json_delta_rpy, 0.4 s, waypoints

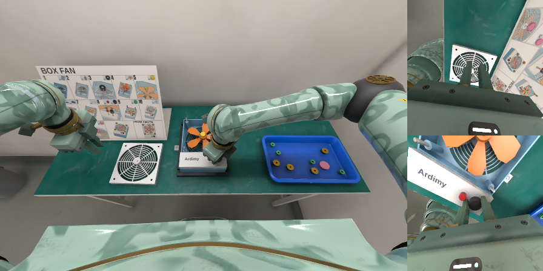R 357 -57 85, 1 1 -100, 70 -72 0, 26. L 376 340 141, -1 0 -100, 100 -1 -1, 16. Base. Camera 151 -1 565, 53 -1 -85, -2 -100 0

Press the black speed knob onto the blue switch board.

{"right": {"position": {"x": -0.4, "y": -1.1, "z": 6.1}, "rotation": {"roll": 0.0, "pitch": 0.4, "yaw": -0.2}, "grip": 0.01}, "left": {"position": {"x": 1.1, "y": -0.1, "z": -0.3}}}
